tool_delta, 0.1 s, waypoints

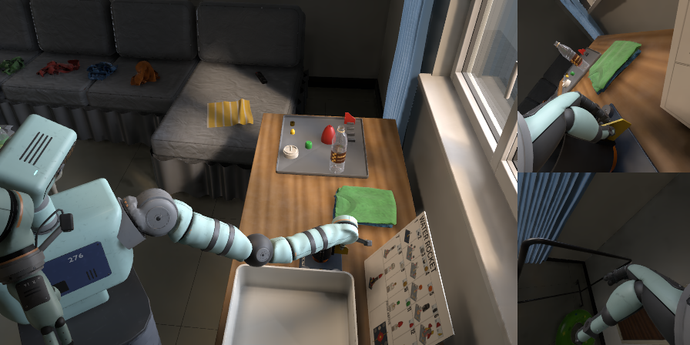R -302 598 353, 0 100 0, 52 0 -85, 81, tips 13 -10 103, 18 89 104, 3 90 105. L 259 1160 1014, 0 100 -1, -10 -1 -100, 0, tips 12 -33 105, 17 -45 105, 3 -46 105. Base. Camera 1242, -1 63 77, 100 2 0

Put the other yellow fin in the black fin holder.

R500499500500500500500 L500500496501500499506t500503500i500497500m499497500 B500500500
